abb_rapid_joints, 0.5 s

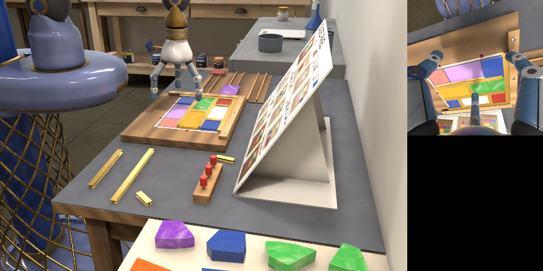R joints -7 25 2 130 -5 27 -32, 390 47 61, -4 -3 -100, 70 71 -5, 124, tips 0 -72 147, 59 34 147, -60 35 148. Torso joints 585. Base. Camera 739 -929 435, -24 86 -45, 97 26 -2
MoveAbsJ [-7.3,25.1,2.1,130.2,-5.2,27.2,-31.6], vmax, fine, tool0;
g_MoveTo 124.3;
Set_thumb [0.0,-72.1,147.0];
Set_index [59.5,34.5,147.4];
Set_middle [-60.4,34.6,147.7];
Set_torso [585.2];
Set_base [0.0,0.0,0.0];

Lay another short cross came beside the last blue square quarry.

g_MoveTo 142.1;
Set_thumb [0.0,-81.4,146.4];
Set_index [70.7,40.8,146.8];
Set_middle [-71.2,41.2,146.4];
Set_base [0.0,-0.1,0.0];
